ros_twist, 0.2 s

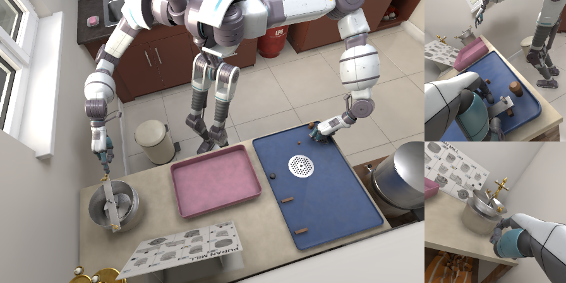R 656 -118 102, 22 14 -97, 83 50 26, 0, tips 45 96 117, 40 136 150, 8 50 80. L -34 703 16, -1 1 -100, -77 64 1, 22, tips 24 -29 133, 25 -88 135, 9 -54 93. Base. Camera 752 675 1113, -37 -35 -86, -56 83 -9

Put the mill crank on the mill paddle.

right_twist: {linear: {x: 0.000, y: 0.000, z: 0.000}, angular: {x: 0.00, y: 0.00, z: 0.00}}
right_gripper: {position: 0.000}
right_thumb: {thumb_x: 0.000, thumb_y: 0.000, thumb_z: 0.000}
right_index: {index_x: 0.000, index_y: 0.000, index_z: 0.000}
right_middle: {middle_x: 0.000, middle_y: 0.000, middle_z: 0.000}
left_twist: {linear: {x: 0.000, y: 0.000, z: 0.000}, angular: {x: 0.00, y: 0.00, z: 0.00}}
left_gripper: {position: 0.014}
left_thumb: {thumb_x: 0.000, thumb_y: -0.018, thumb_z: 0.000}
left_index: {index_x: 0.000, index_y: 0.017, index_z: 0.000}
left_middle: {middle_x: 0.000, middle_y: 0.000, middle_z: 0.000}
cmd_vel: {linear: {x: 0.000, y: 0.000}, angular: {z: 0.00}}
